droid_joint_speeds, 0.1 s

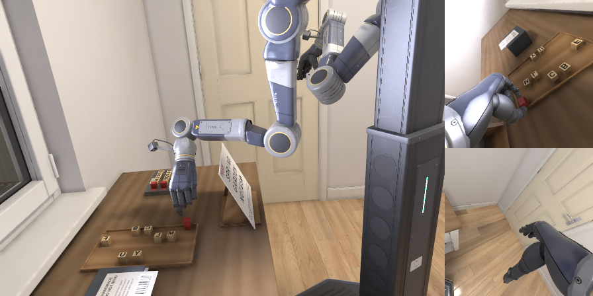R joints -66 50 72 127 -37 -97 -36, 422 -165 335, 0 0 -100, 100 0 0, 96, tips 15 -12 123, 21 106 124, 4 106 125, -13 107 122, -28 104 102. L joints 38 6 3 83 -36 -99 103, 232 492 68, 1 0 -100, 84 -54 0, 13, tips 15 -27 124, 16 -67 125, 6 -43 73, -10 -40 66, -21 -39 59. Torso joints 689. Base. Camera -587 724 550, 85 -40 -34, -46 -88 -10

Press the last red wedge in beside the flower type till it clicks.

[0.00, 0.00, 0.00, 0.01, 0.00, 0.00, 0.00, 0.00, 0.000, 0.000, 0.000, 0.000, 0.000, 0.000, 0.000, 0.000, 0.000, 0.000, 0.000, 0.000, 0.000, 0.000, 0.000, 0.01, 0.00, 0.02, -0.06, 0.00, 0.00, 0.09, 0.86, 0.000, 0.000, 0.000, 0.000, 0.000, 0.000, 0.000, 0.000, 0.000, 0.000, 0.000, 0.000, 0.000, 0.000, 0.000, 0.000, 0.000, 0.000, 0.00]
